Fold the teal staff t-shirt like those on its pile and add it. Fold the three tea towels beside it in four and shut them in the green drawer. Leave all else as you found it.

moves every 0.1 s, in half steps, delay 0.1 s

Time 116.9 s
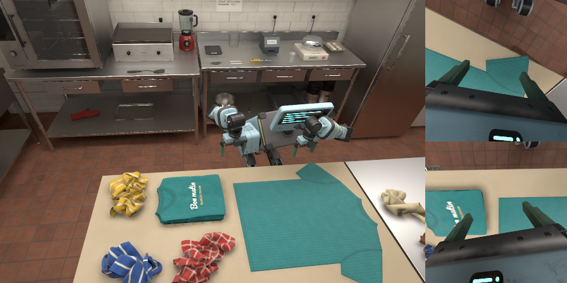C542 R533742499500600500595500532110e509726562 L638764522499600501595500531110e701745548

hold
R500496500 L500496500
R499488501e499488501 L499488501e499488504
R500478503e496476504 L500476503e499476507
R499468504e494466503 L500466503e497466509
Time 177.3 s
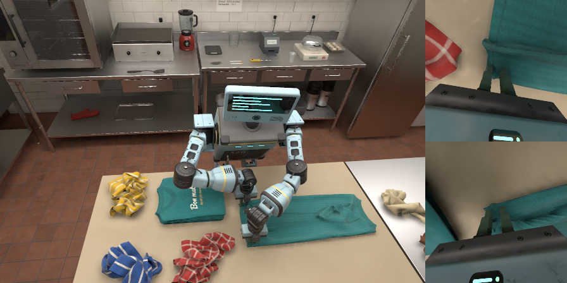C542 R547795452500600500599500511013e472726444 L553795400500600500599500511013e605730456

R503506500 L504506501
R503506500
R503504500500500500494 L504506501501500499494
R506504500500500500494 L508508500501500499494
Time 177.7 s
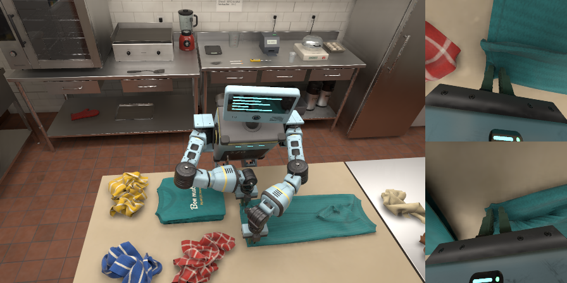C542 R547795453500600500599500511006e473726444 L553795400500600500599500511006e606730455

R508506500 L510506501
R507506501500500500495 L507506501
hold
hold
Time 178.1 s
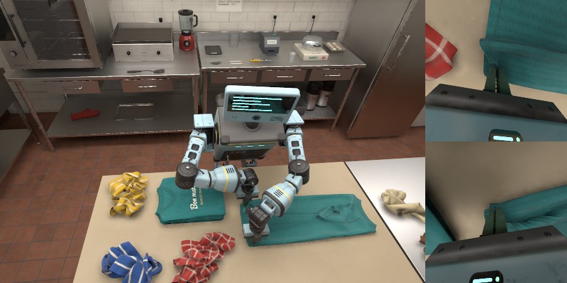C542 R549795453500600499599500511002e474726443 L555795400500600500599500511004e607730455

L501508499
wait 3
R501492501 L503494500
R504478501503500500500 L507478498
R509462505 L510460496499500501495
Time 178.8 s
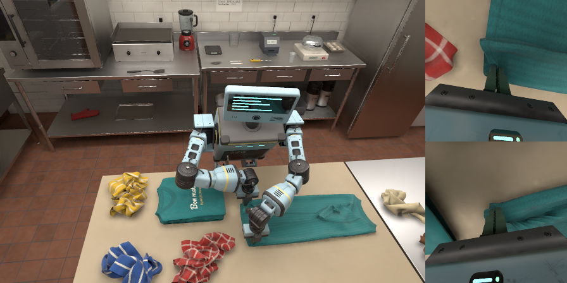C542 R549794453500600499599500511002e474725443 L555795400500600500599500511003e607730455

R513450510 L513446495
R516444512 L517442497
R520444514 L523442497
R526446513 L527446495
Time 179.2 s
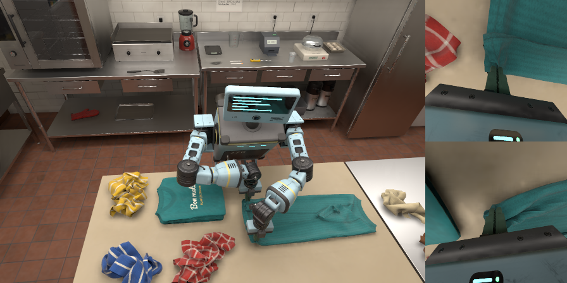C542 R551784455500600500599500511002e476720444 L558784399500600500599500511002e611724455

R526446513e527464504 L531446494
R529448513e528462505 L530448495
R530448512 L531450496
R531450511 L535452498
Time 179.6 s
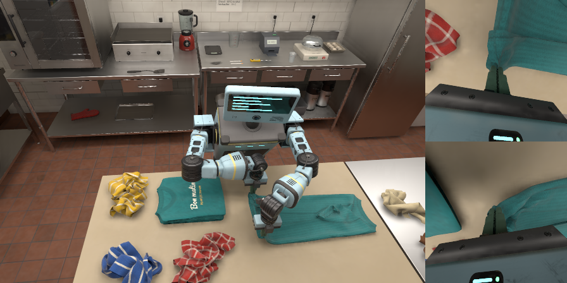C542 R557771457500600500599500511002e482713444 L564772398500600500599500511002e615718456

R534452510 L537450499
R538454512 L540452499
R541456512 L541456500
R544460512 L545460502
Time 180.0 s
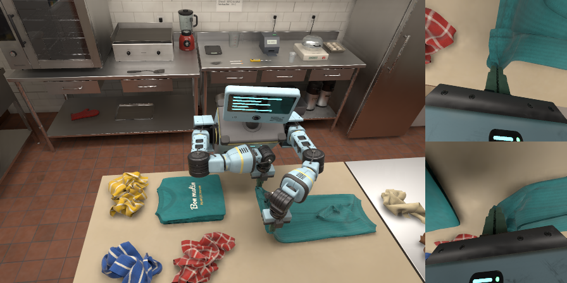C542 R565761460500600500599500511002e490707445 L572761398500600500599500511002e621712457

R546464510 L548462502
R548464510 L550464503
R550468509 L550468503
R543476507 L541476503
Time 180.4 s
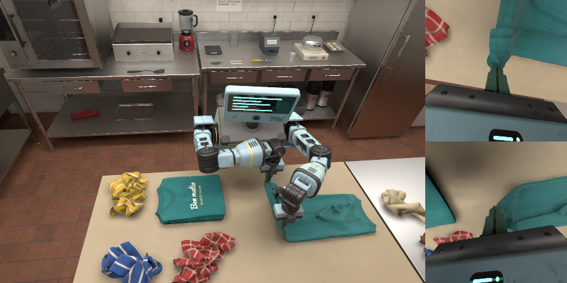C542 R575752461500600500599500511002e501703448 L583752398500600500599500511002e629708459

R530486503e529488511 L531484502
R514494502e514488508 L516494501
Re506496503
hold
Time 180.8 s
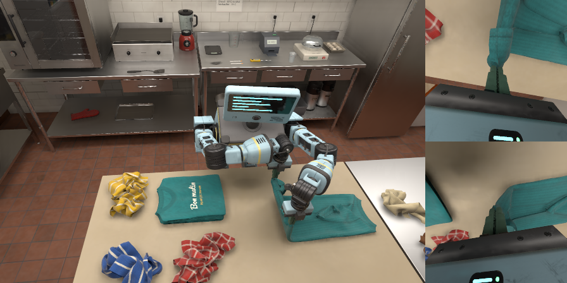C542 R582748462500600500599500511002e507700450 L590748399499600500599501511002e634706461

hold
hold
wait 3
B500501500
B500504500
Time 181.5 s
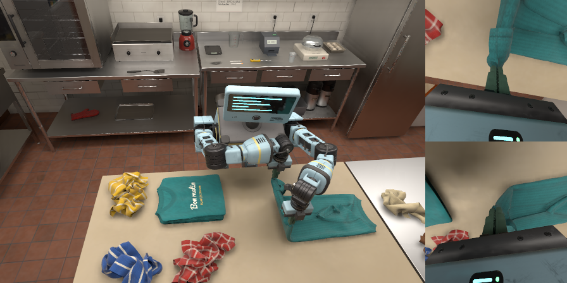C542 R582748462500600500599500511002e507700450 L590749399500600500599500511002e634706461

B500508500
R503500500501500501500 B500512500
B500516500
R501500501 B500519500
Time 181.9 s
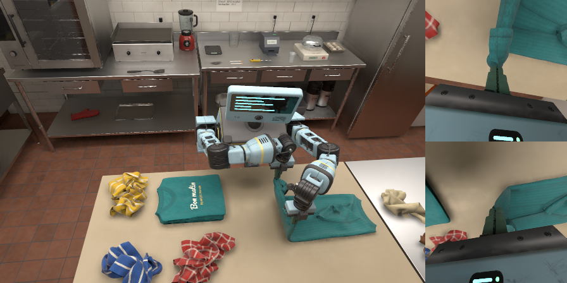C542 R586748463500600501599500511002e511700450 L593749399500600500599500511002e637706461

B500522500
B500525500
B500528500
B500531500
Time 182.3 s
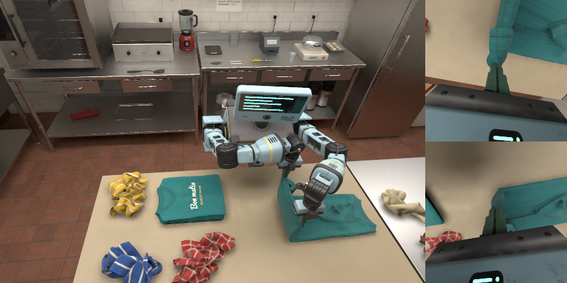C542 R596748464500600501599500511002e520700451 L604749400500600500599500511002e646706462

B500533500
B500535500
B500536500
B499537500
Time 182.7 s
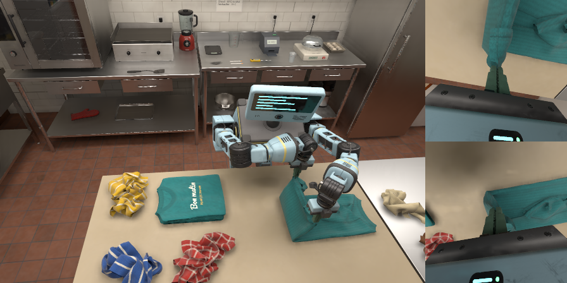C542 R611748466500600501599500511002e535700453 L619749402500600500599500511002e661706464

B499537500
B500537500
B500538500
B500537499
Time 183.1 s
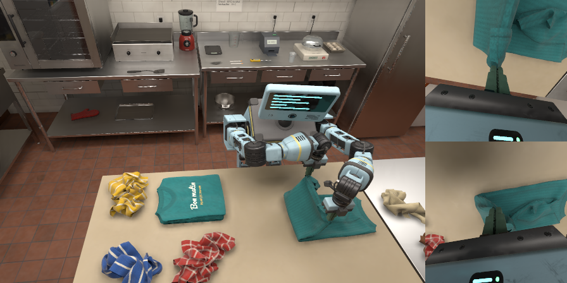C542 R628748468500600501599500511002e551700455 L635749404500600500599500511002e677706466

B500536499
B500534500
B500532500
B500530500
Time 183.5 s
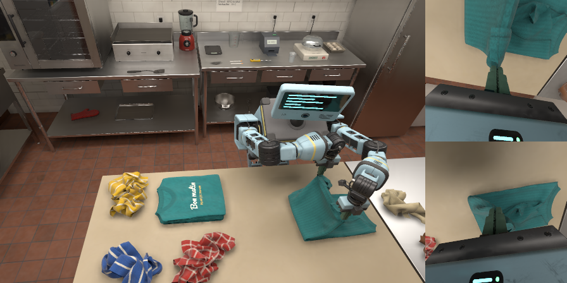C542 R644748469500600501599500511002e567700456 L651749406500600500599500510002e693706467

B500527500
B500525500
B500522500
B500518500
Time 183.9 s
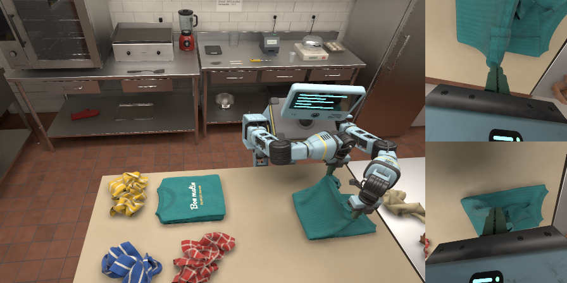C542 R655748470500600501599500511002e579700458 L662749407500600500599500510002e705706469

B500514500
B500511500
B500507500
hold
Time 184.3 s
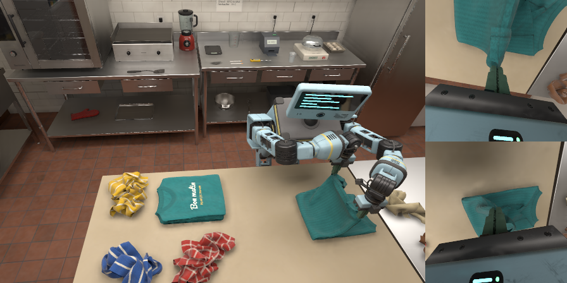C542 R661748471500600501599500511002e586700458 L668749408500600500599500510002e712706469

hold
hold
hold
hold
